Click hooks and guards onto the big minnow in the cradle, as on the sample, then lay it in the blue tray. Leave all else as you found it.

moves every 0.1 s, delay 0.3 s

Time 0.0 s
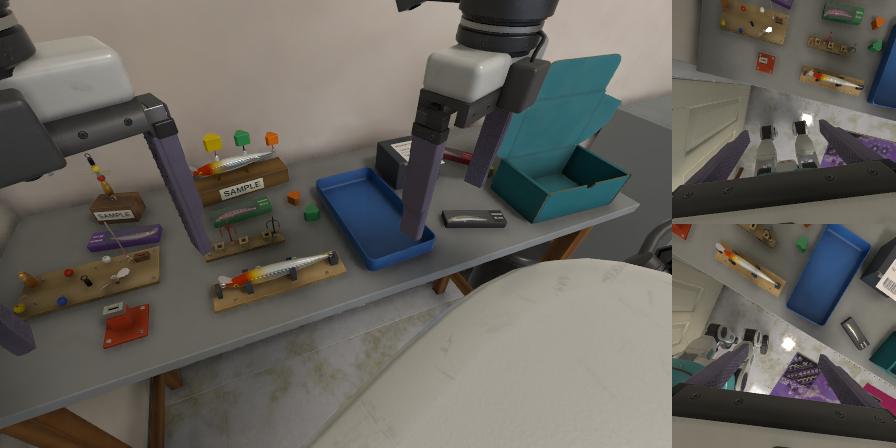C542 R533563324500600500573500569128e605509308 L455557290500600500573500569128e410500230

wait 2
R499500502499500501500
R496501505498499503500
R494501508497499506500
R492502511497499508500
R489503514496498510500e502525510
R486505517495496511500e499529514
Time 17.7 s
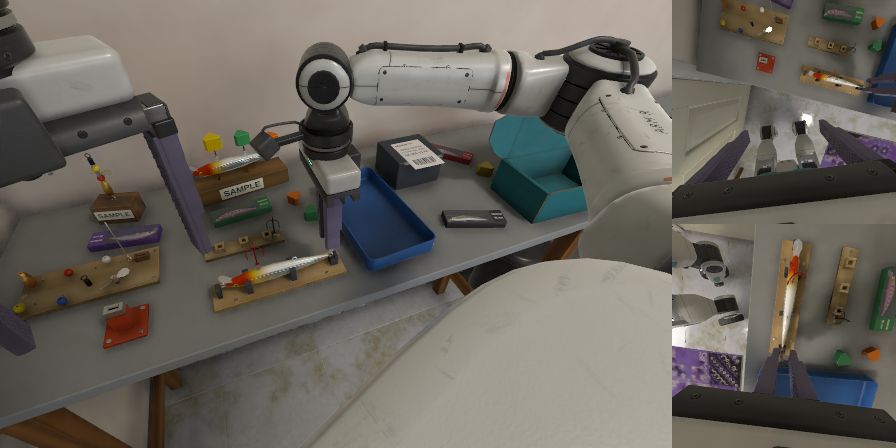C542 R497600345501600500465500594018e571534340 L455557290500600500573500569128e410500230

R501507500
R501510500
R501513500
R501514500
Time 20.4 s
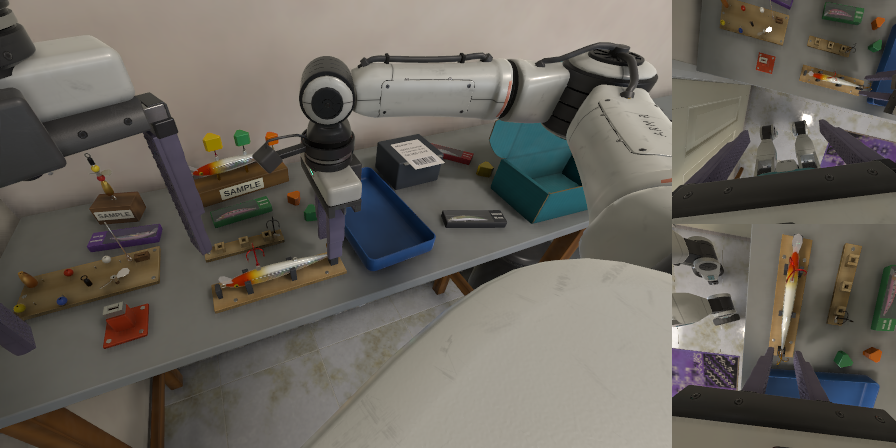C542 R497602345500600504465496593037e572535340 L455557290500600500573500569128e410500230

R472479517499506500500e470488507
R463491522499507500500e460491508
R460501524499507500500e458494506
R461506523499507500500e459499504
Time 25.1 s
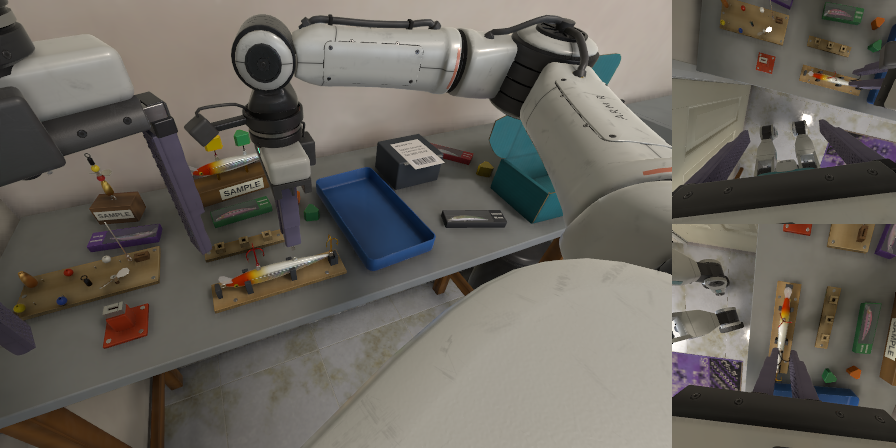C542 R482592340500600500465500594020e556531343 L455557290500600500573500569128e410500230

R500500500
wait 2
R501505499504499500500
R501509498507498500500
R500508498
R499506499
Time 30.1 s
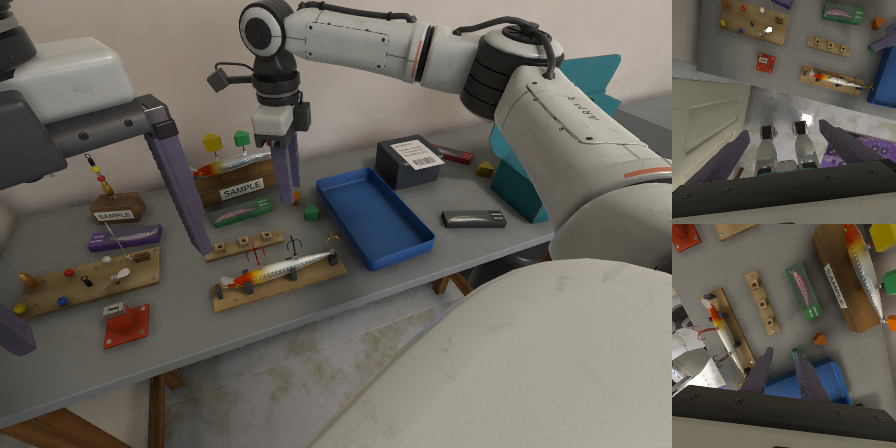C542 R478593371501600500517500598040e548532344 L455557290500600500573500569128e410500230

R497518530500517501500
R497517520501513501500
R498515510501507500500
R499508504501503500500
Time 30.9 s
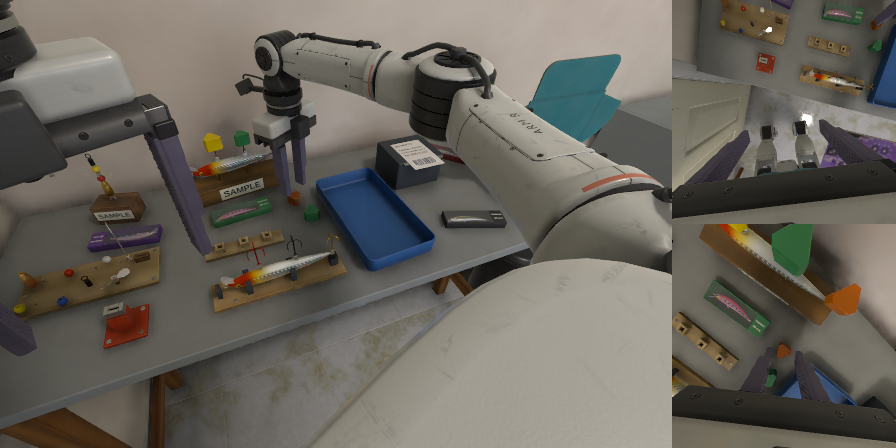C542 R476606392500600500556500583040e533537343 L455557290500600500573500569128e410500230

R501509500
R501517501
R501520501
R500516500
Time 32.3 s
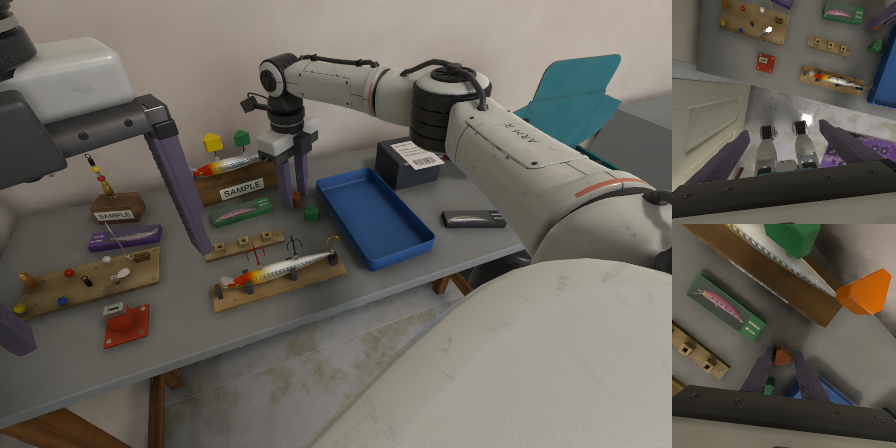C542 R477614392500600500556500583040e533541343 L455557290500600500573500569128e410500230

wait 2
R500489500
R500478498500499500500
R503470493500494500500e511484501
R506469486500489500500e519482502
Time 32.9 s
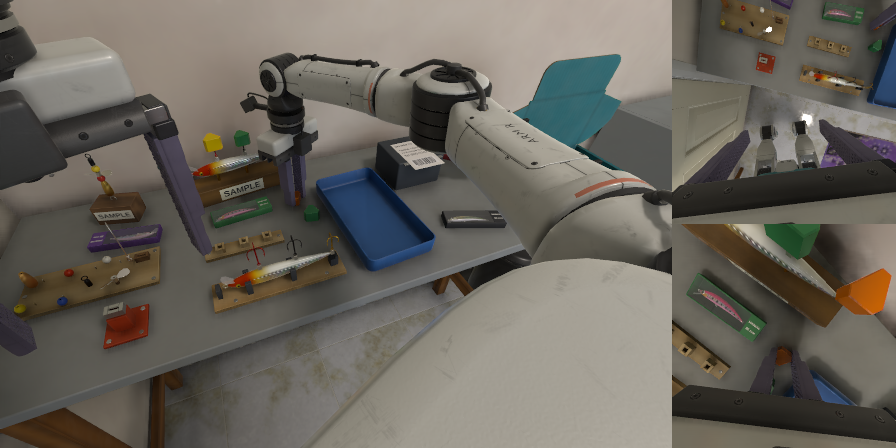C542 R477614392500600500556500583026e533541343 L455557290500600500573500569128e410500230

R510474478499485500500
R512480472499483500500
R513485470499482500500
R514487468499481499500
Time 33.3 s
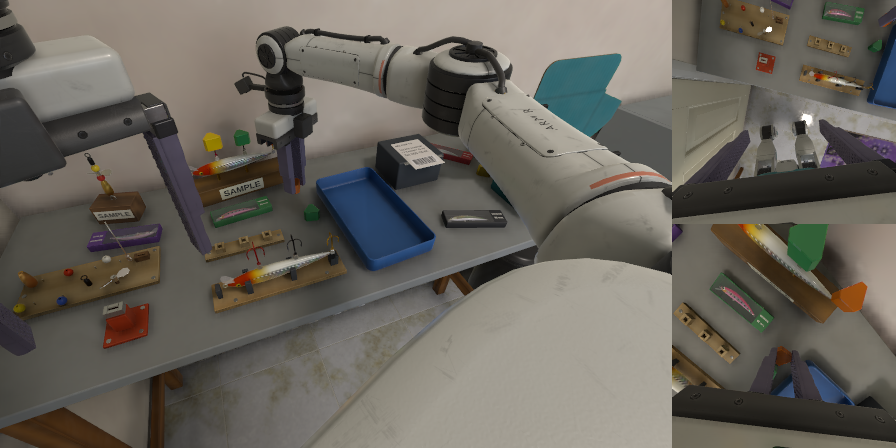C542 R478602389500600501549499587026e538535343 L455557290500600500573500569128e410500230

R514489468499481499500
R514491467499482500500
R514492467499482500500
R515493467499481500500e522496496
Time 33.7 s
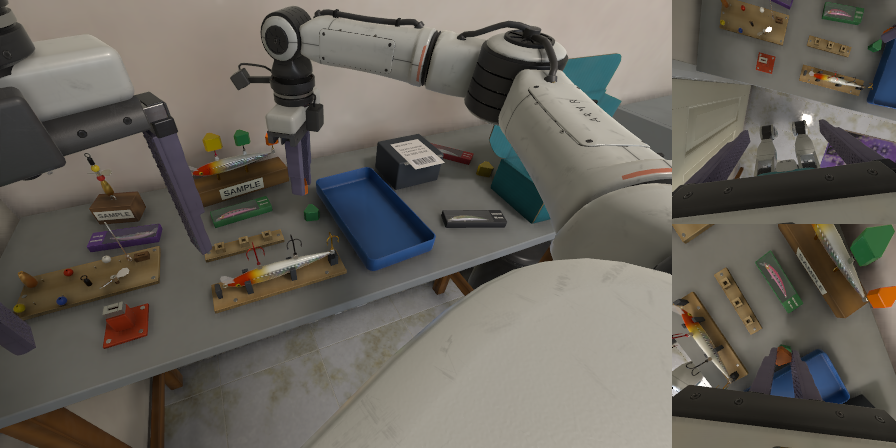C542 R483595378500600501528500596026e551532344 L455557290500600500573500569128e410500230

R515494467499481499500
R515496467499482499500
R514499467499482500500
R513502470499483500500
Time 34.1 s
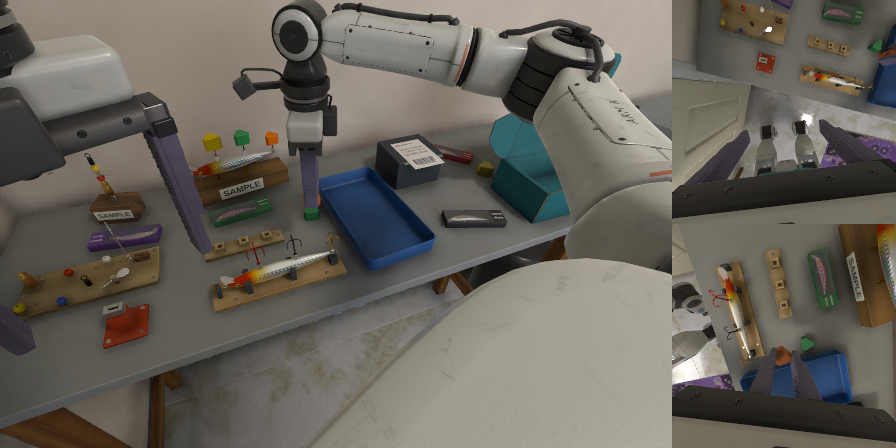C542 R490591362500600501496499600026e562531342 L455557290500600500573500569128e410500230

R509507479499488500500
R504510490499494500500
R501508496500497500500
R500503499500499500500
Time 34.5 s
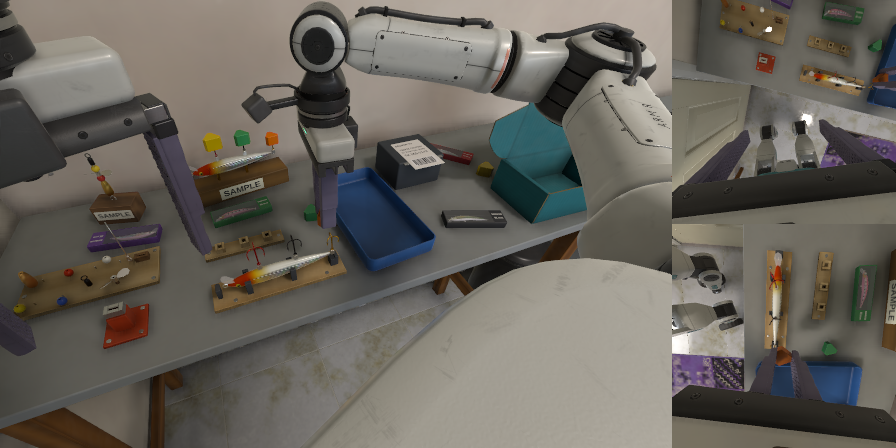C542 R496591348500600500469500595026e570532340 L455557290500600500573500569128e410500230

hold
hold
hold
R501502500501500500500
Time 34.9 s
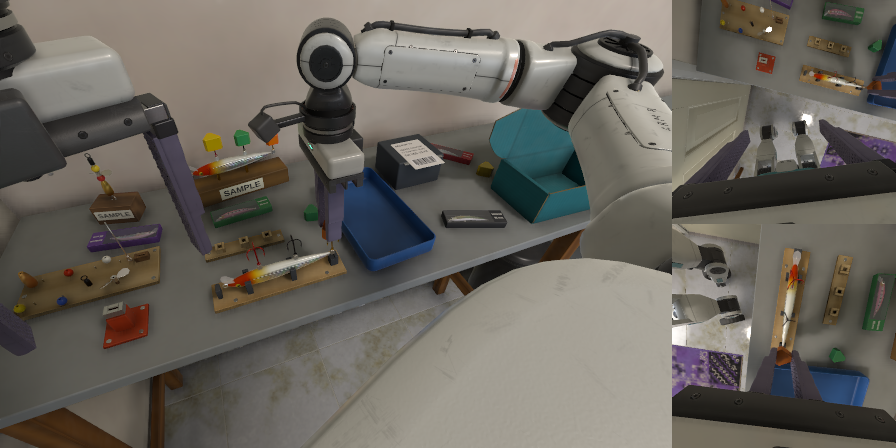C542 R497593345500600500463500593026e572533340 L455557290500600500573500569128e410500230

R501504499502500500500
R501507499
R500509500
R500511500
R500511500
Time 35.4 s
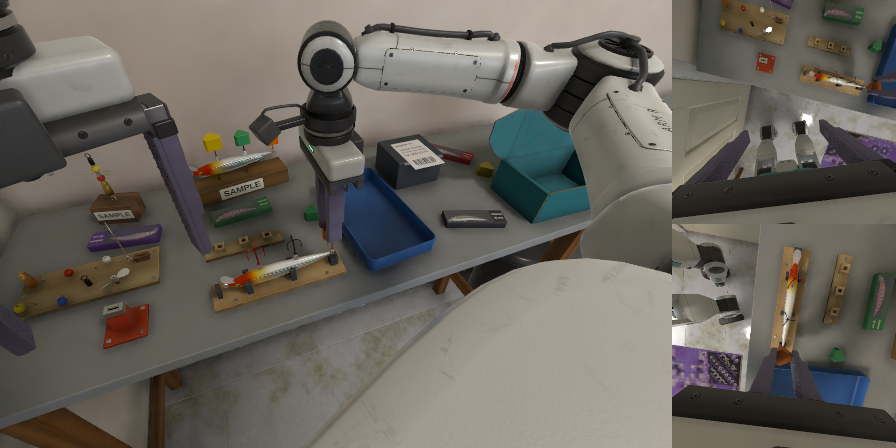C542 R497594345500600501463499593026e572533340 L455557290500600500573500569128e410500230

R500510500
R500508500499500500500
R500507500
R500509501499500500500
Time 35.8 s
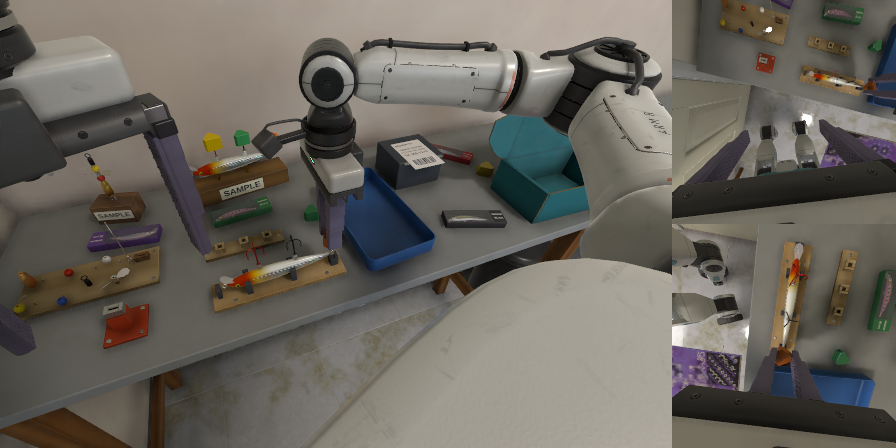C542 R497598345500600502463499593026e572535340 L455557290500600500573500569128e410500230

R500511501
R500513500
R501513499
hold
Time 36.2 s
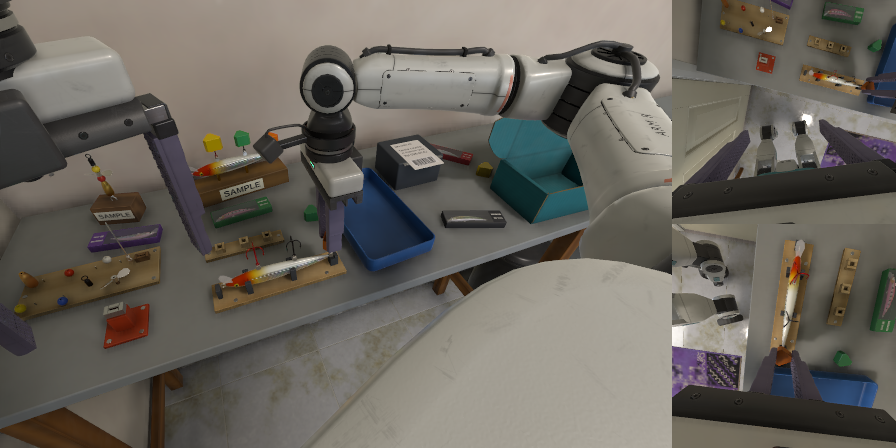C542 R497600345499600501463499593026e572535340 L455557290500600500573500569128e410500231

hold
R500508500
R500504500
R500501500
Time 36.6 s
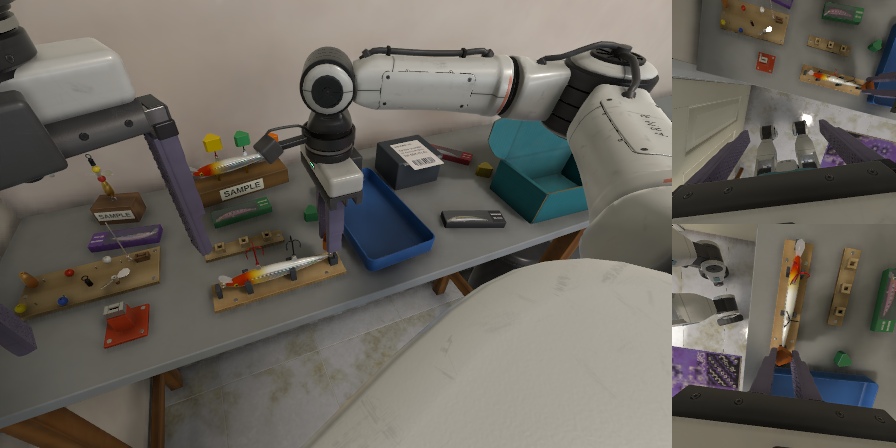C542 R497600346500600501463499593026e572535340 L455557290500600500573500569128e410500231

R500498500
R500497500
hold
hold
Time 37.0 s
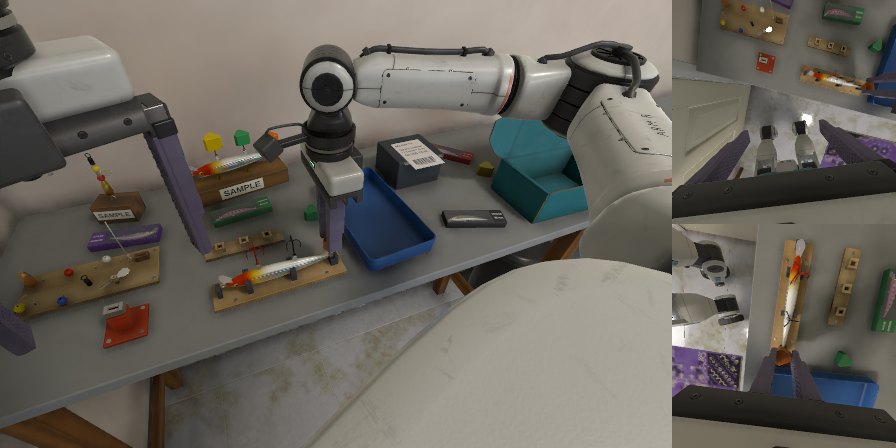C542 R497600345500600500463500593026e572535340 L455557290500600500573500569128e410500230

hold
R499501500500500500517
R499503500
hold
hold
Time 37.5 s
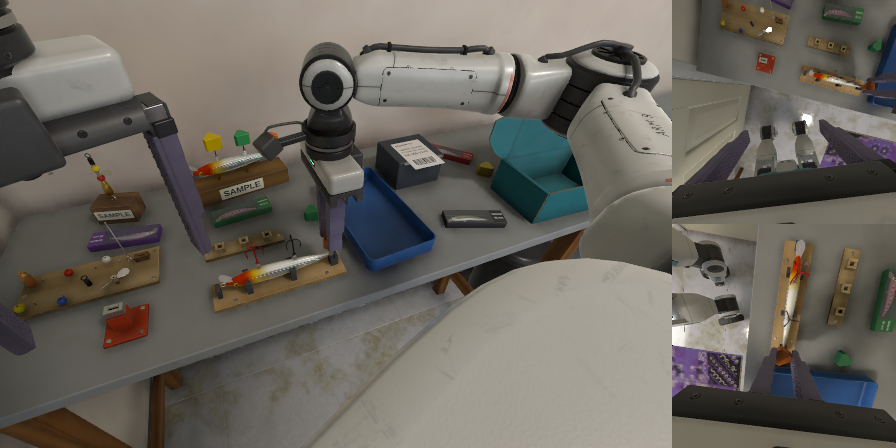C542 R497599345500600500463500593026e572535340 L455557290500600500573500569128e410500230

hold
hold
hold
R500491500e499494500
R500482503500501500500e498492500
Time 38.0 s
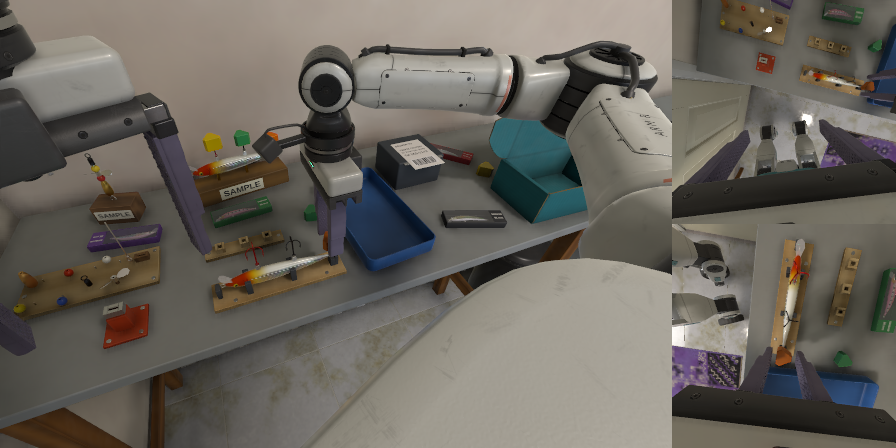C542 R497600345500600500463500593043e572535340 L455557290500600500573500569128e410500230

R495480516500503500500e492493502
R490486531500505500500e485494504
R486495541500507500500
R486506544500507500500
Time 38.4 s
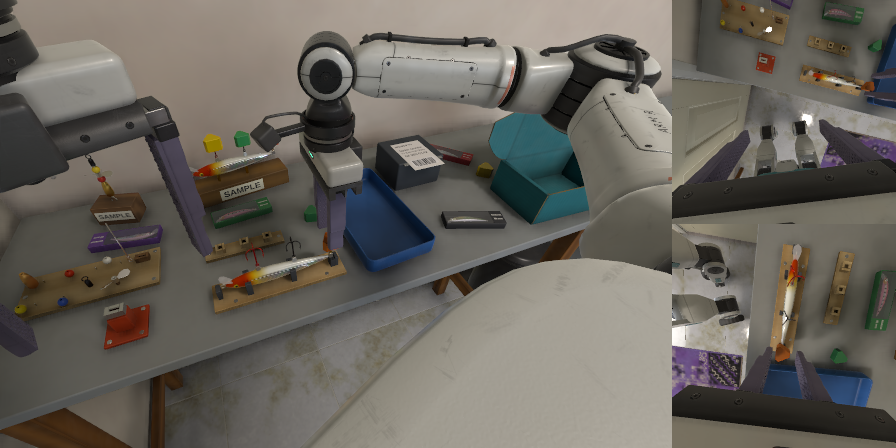C542 R497595346500600500464500593043e572534340 L455557290500600500573500569128e410500231

R486513543500507500500
R487517542501507500500
R489519536501506500500
R491519528501505500500
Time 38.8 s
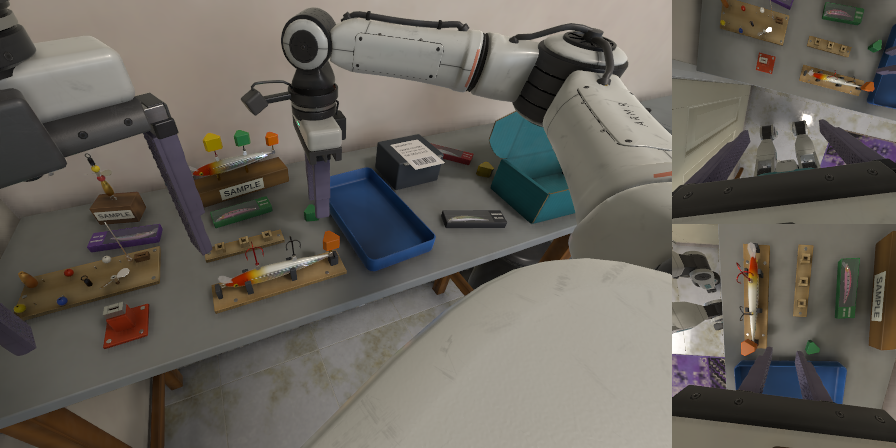C542 R491594364500600499474501596043e564532342 L455557290500600500573500569128e410500230

R494518517501504500500
R498514508
R500508502
R500503500501500501500
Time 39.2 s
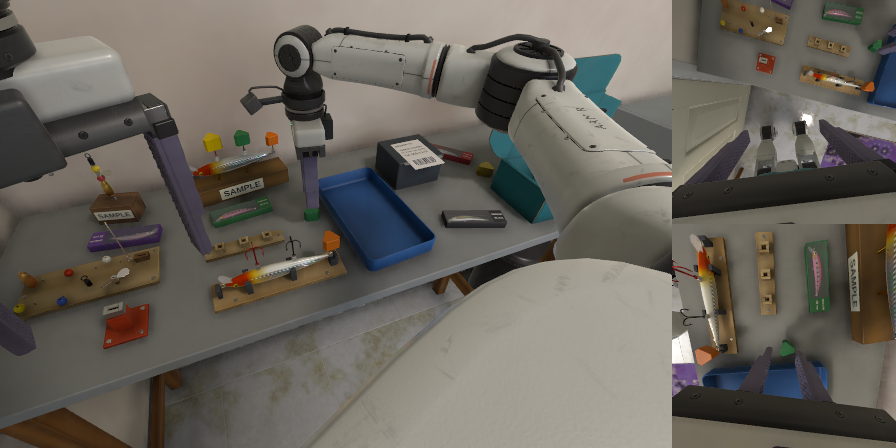C542 R487602378500600499482501598043e554535344 L455557290500600500573500569128e410500230

hold
R500500500
hold
hold
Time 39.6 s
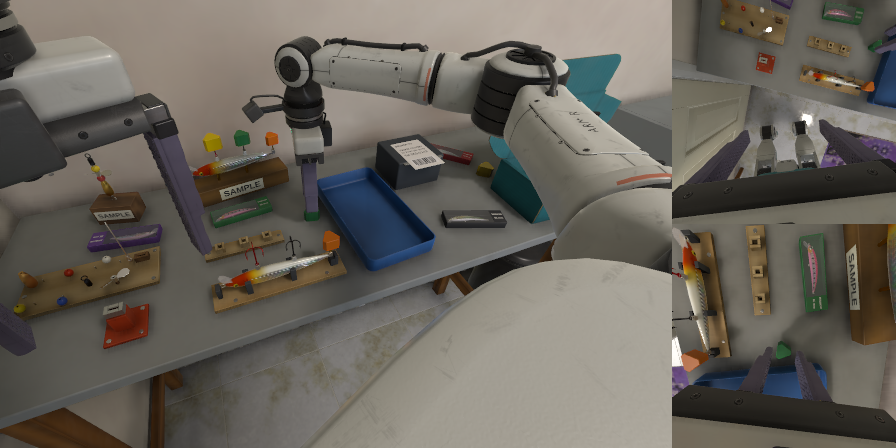C542 R486605379500600500483500599043e553537344 L455557290500600500573500569128e410500230

R500509500
R500519501500501500500e497503500
R500522501
R500517500
R500510500
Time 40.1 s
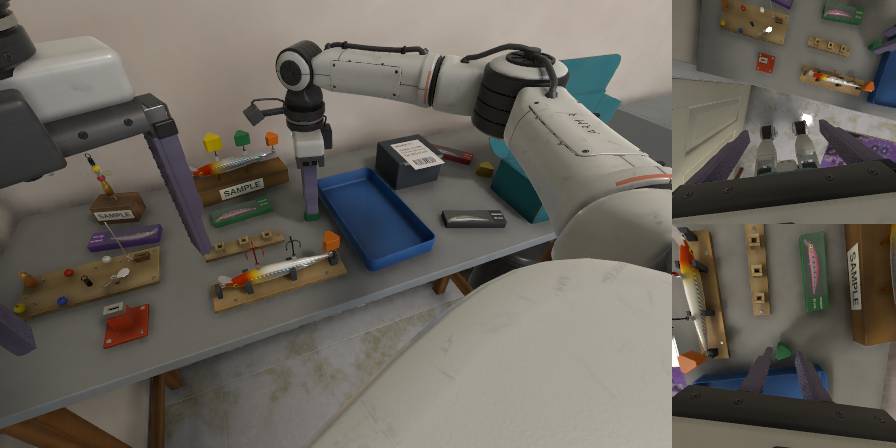C542 R486606379500600500483500599043e553537344 L455557290500600500573500569128e410500230

R500503500
hold
hold
R500500500500500500460
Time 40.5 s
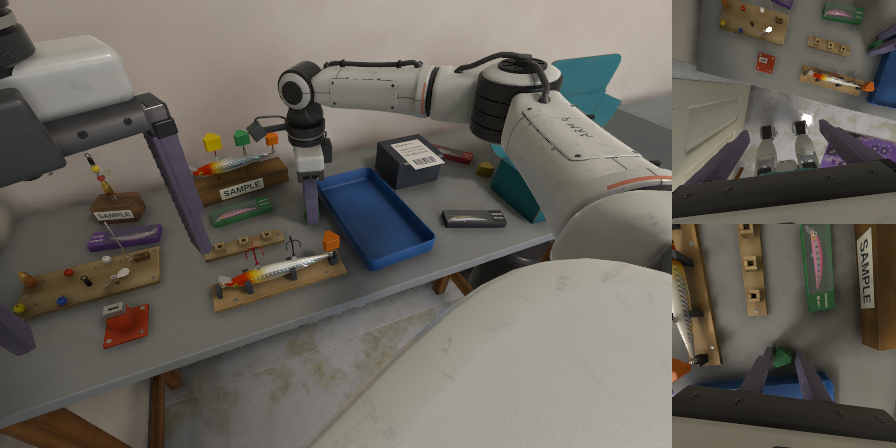C542 R486614379500600500484500599043e552539344 L455557290500600500573500569128e410500230

R500500500500500500460
R500500500500500500460
R500500500500500500470
hold
hold
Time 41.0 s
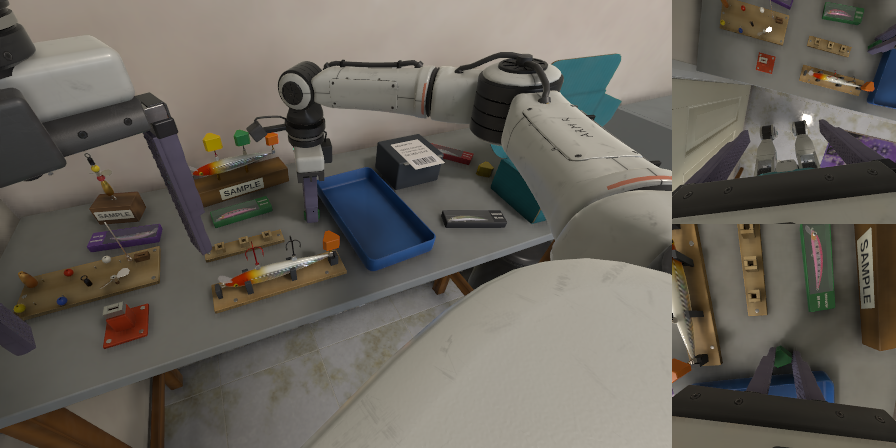C542 R486614379500600500484500599028e553539344 L455557290500600500573500569128e410500230

R500491500
R500480499
R499469493500498500500
R498463485500496500500
R497465474500495499500
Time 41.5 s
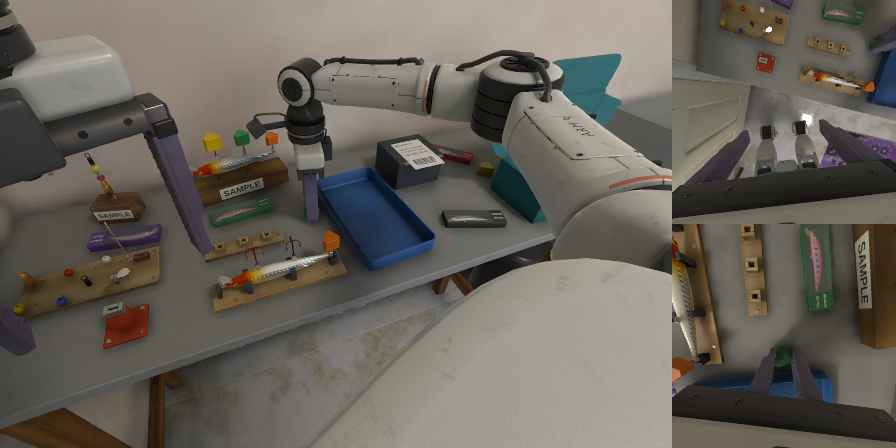C542 R486611379500600500484500599028e553539344 L455557290500600500573500569128e410500230

R496471464500495499500
R495475459499494500500
R495478457499494500500e505488498
R495482456499494500500
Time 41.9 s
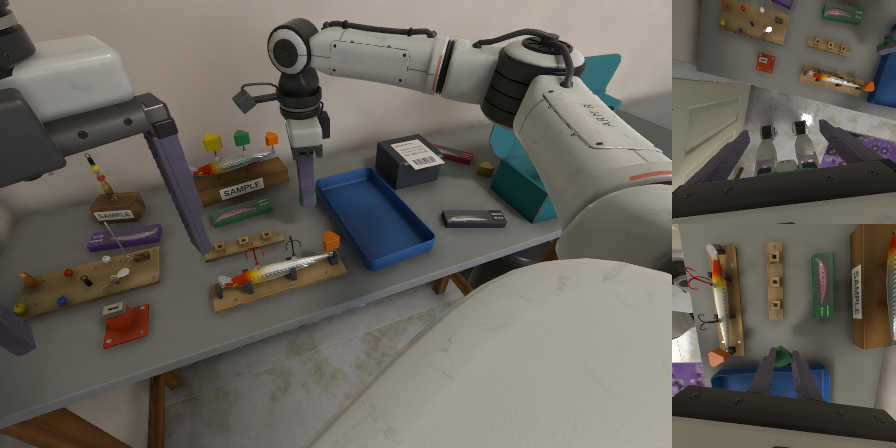C542 R485596370500600501478499598028e555534343 L455557290500600500573500569128e410500230

R495486456499494499500
R495491461499495500500
R496497467499496500500
R497504479499497500500
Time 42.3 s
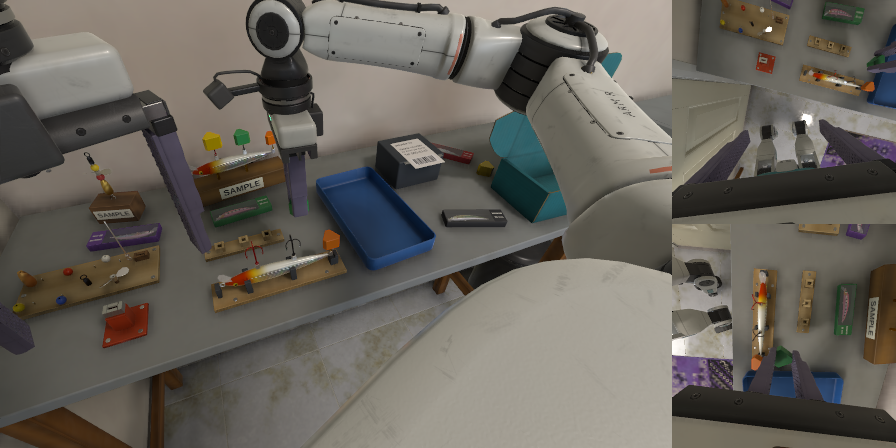C542 R483588354500600501471499596028e558529343 L455556290500600500573500569128e410500230

R498509490499498500500
R499507497
hold
hold
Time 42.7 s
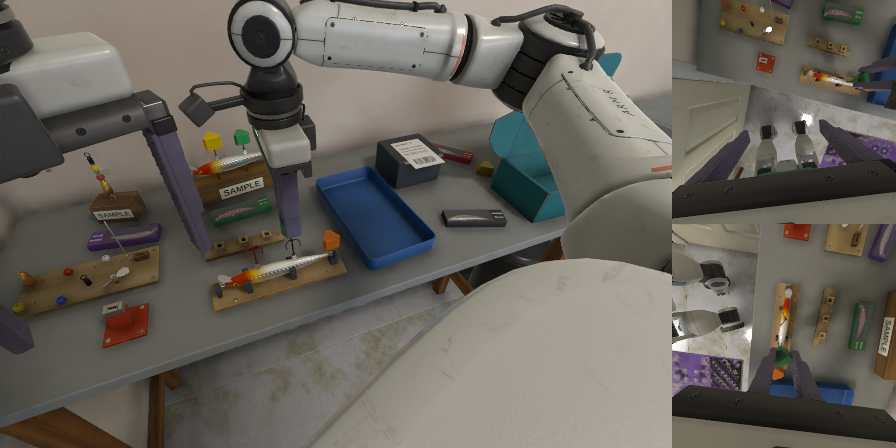C542 R482587340500600501464499593028e556528343 L455556290500600500573500569128e410500230

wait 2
R500502500
R500505499
R500508499
R500510500
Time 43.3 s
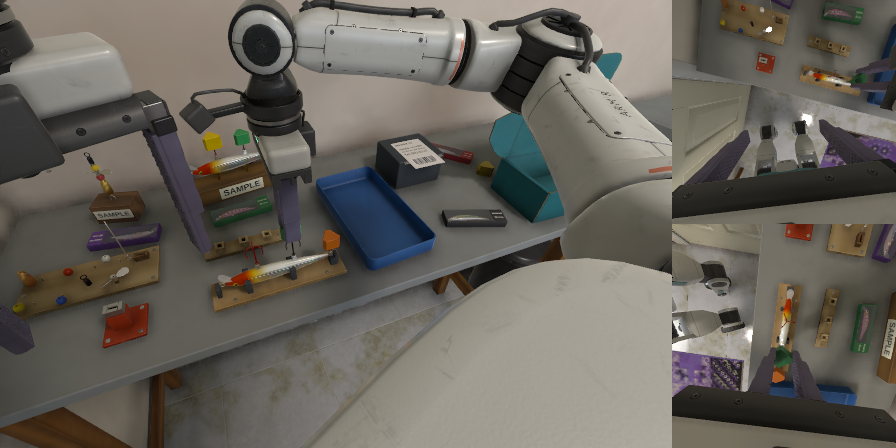C542 R481588339500600500464500593028e556529343 L455556290500600500573500569128e410500230

R500512500
R500512500
R500511500
R500509500
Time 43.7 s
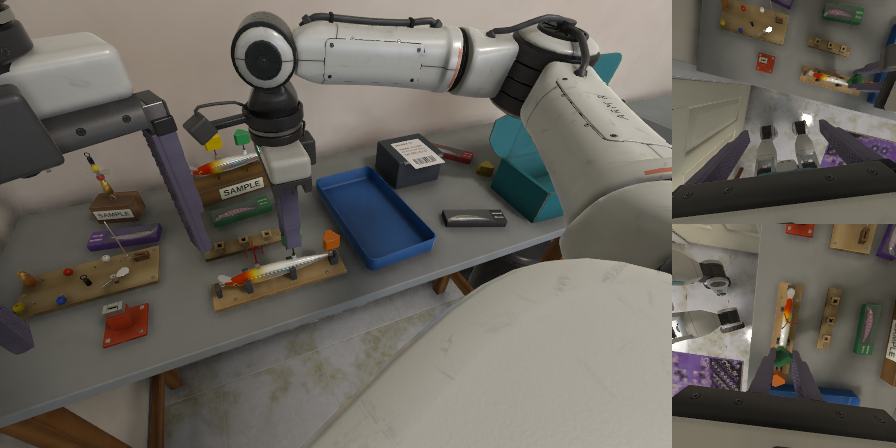C542 R481592339500600500464500593028e556530343 L455556290500600500573500569128e410500230

R500507500
R500509500
R500511500
R500513500
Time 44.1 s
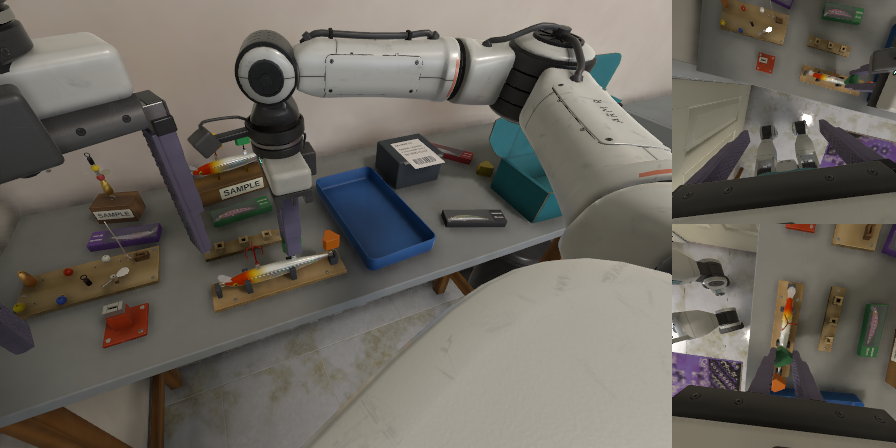C542 R481595339500600500464500593028e556532343 L455556290500600500573500569128e410500230

hold
hold
hold
R500509500
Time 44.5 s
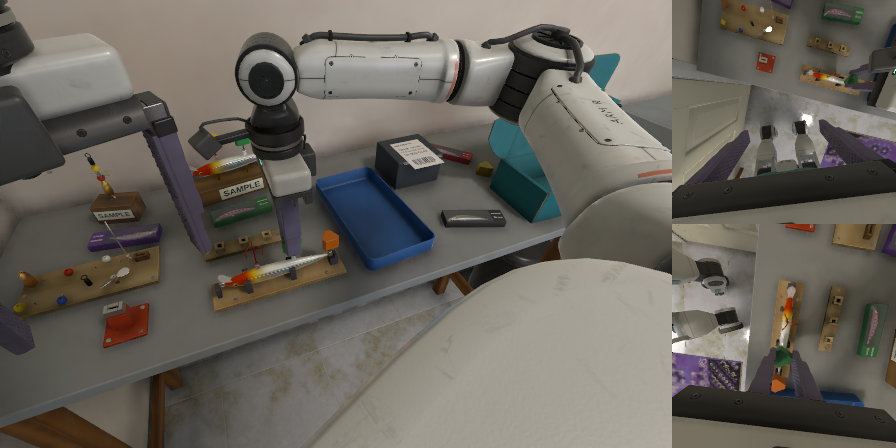C542 R481595340500600501464499593028e556532344 L455556290500600500573500569128e410500231

R500504500
R500501500
R500498500
R500497500
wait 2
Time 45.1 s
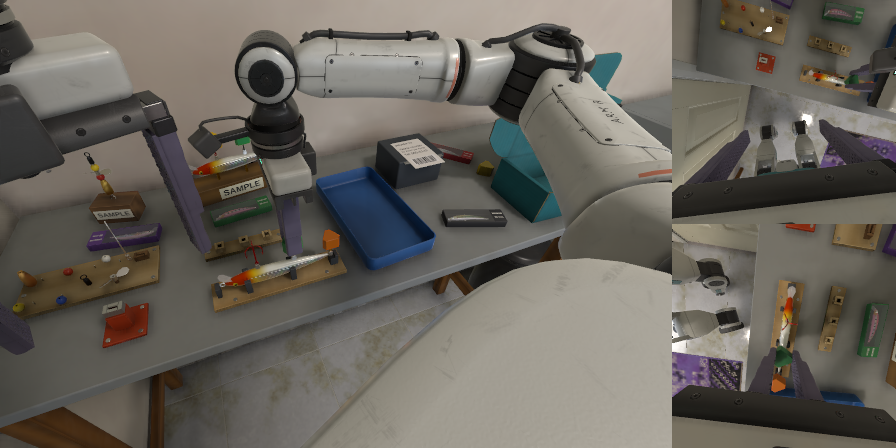C542 R481595339500600500464500593028e556532343 L455556290500600500573500569128e410500230

hold
R500501500500500500517
R500503500
hold
R500501500
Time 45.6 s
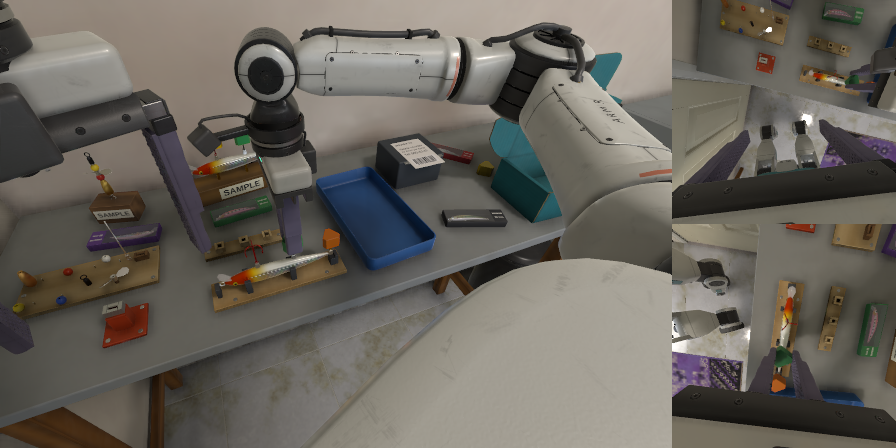C542 R482594339500600500464500593028e556532343 L455556290500600500573500569128e410500230

hold
hold
R500489500e499491499
R501478501e500488499
R504470506
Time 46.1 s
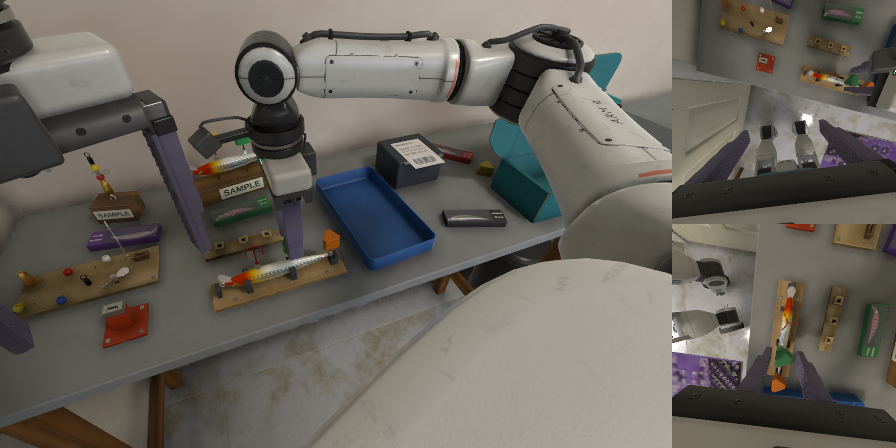C542 R481595339500600500464500593045e556532343 L455556290500600500573500569128e410500230

R507470511
R508477512
R507485510
R505493506
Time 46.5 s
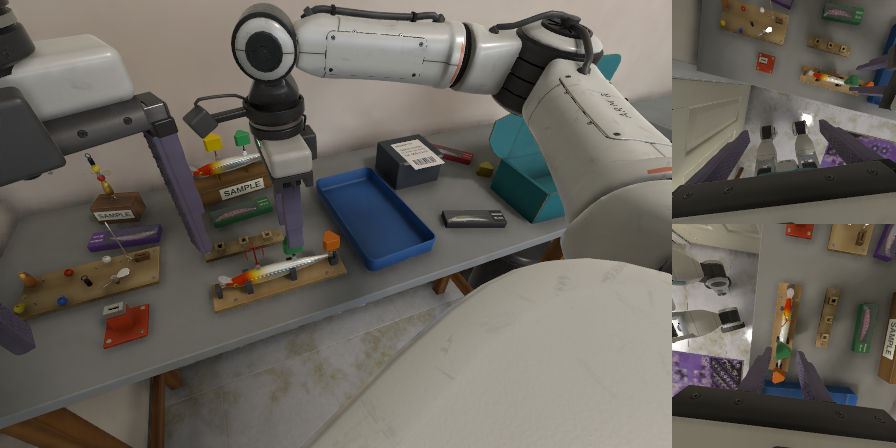C542 R482588340500600500464500593045e557529343 L455557290500600500573500569128e410500230

hold
hold
hold
B500500497
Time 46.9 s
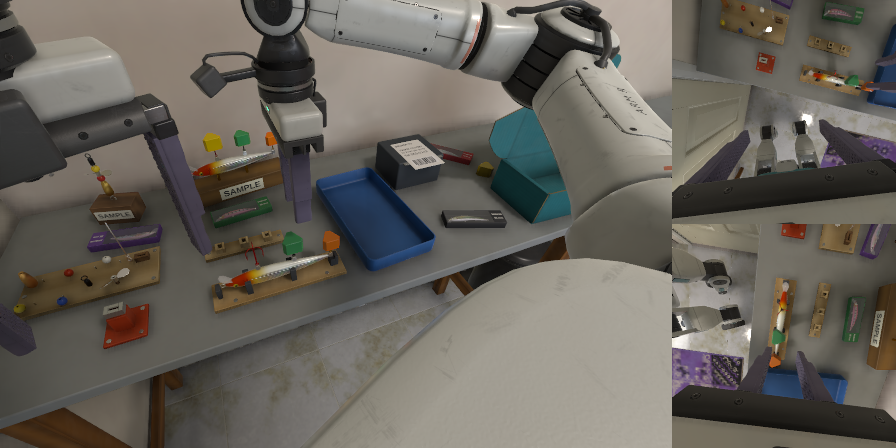C542 R485580344500600500464500593045e559527342 L455557290500600500573500569128e410500230

B500500489
B500500477
B500500465
L501500501 B500500455
R501500500 B500500445
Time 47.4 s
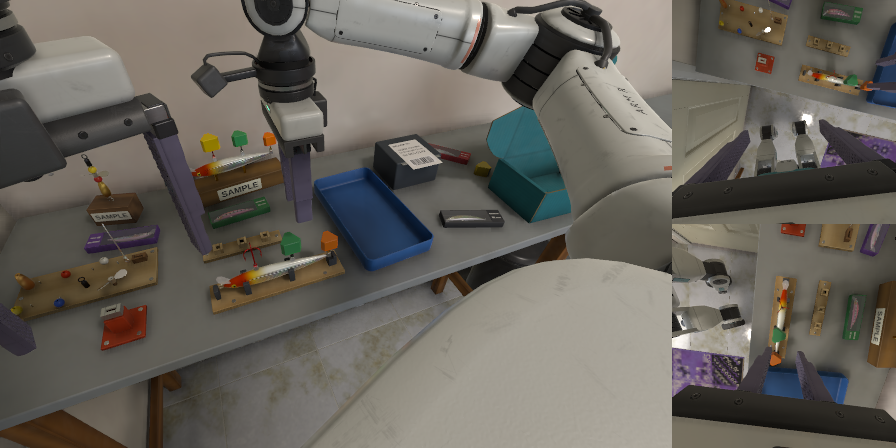C542 R485580344500600500464500593045e559527342 L455557290500600500573500569128e410500230

L501500500 B500500437
R501500501 B500500431
L501500500 B500500426
R501500500 B500500423
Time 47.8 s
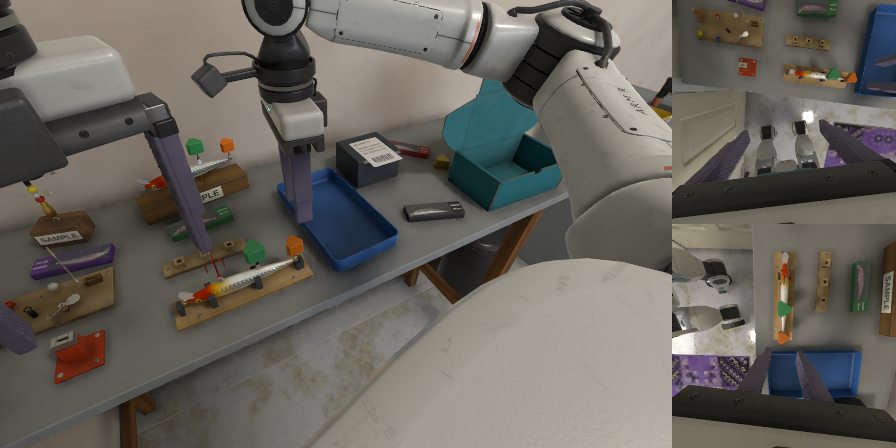C542 R485580344500600500464500593045e559527342 L455557290500600500573500569128e410500231

B500500423
B500500425
B500500428
B500500433
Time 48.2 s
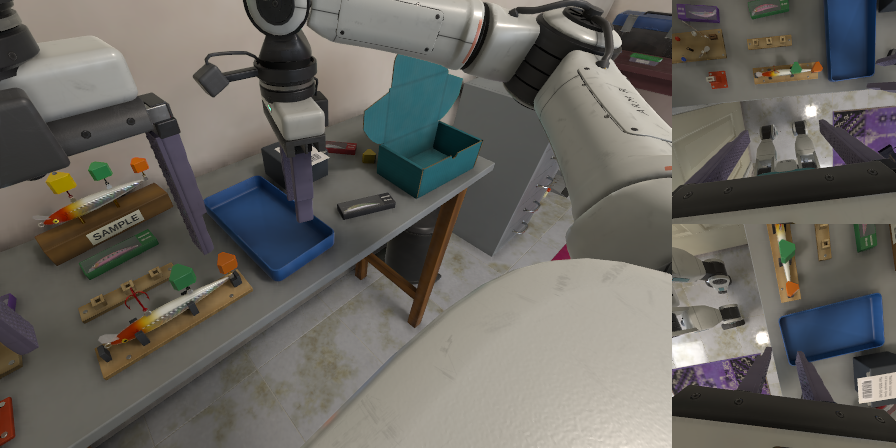C542 R486580345500600500464500593045e563527341 L455557290500600500573500569128e411500234

B500500440
R499500500 B500500449
B500500459
B500500470
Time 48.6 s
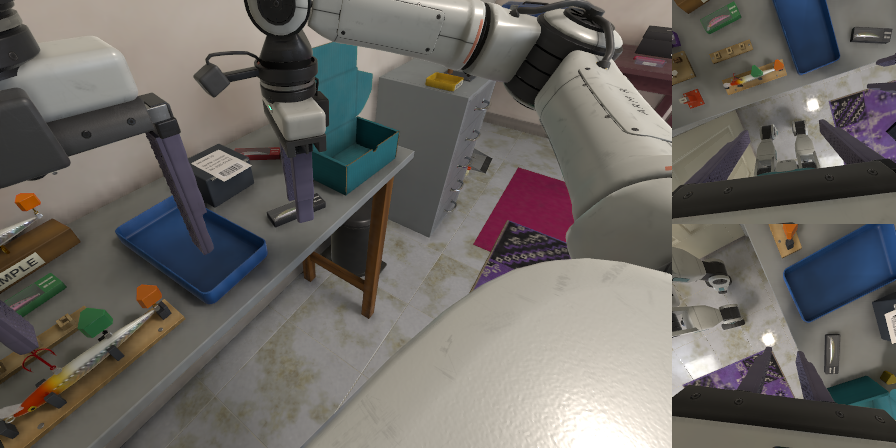C542 R486580344500600500464500593045e560527342 L455557290500600500573500569128e410500231

R499500499 L499500499 B500500482
hold
B505500509
R499500500 L499500500 B514500525
